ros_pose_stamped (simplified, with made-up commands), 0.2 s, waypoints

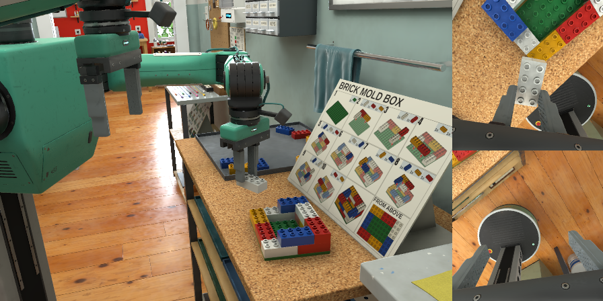R 382 -241 307, 0 0 -100, 0 -100 0, 110. L 532 29 104, -1 1 -100, -56 -83 0, 30. Base. Camera 649 -786 451, -18 92 -33, 98 18 -5
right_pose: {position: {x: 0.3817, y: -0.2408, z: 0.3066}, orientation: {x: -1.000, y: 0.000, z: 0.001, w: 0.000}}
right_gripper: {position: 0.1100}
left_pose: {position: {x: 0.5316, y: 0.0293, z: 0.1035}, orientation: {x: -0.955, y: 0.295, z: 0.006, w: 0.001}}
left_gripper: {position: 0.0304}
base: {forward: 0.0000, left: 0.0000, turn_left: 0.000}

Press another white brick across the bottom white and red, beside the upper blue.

right_pose: {position: {x: 0.3817, y: -0.2413, z: 0.3062}, orientation: {x: -1.000, y: 0.000, z: 0.001, w: 0.000}}
left_pose: {position: {x: 0.5409, y: -0.0203, z: 0.1037}, orientation: {x: -0.927, y: 0.374, z: 0.006, w: 0.000}}
left_gripper: {position: 0.0000}
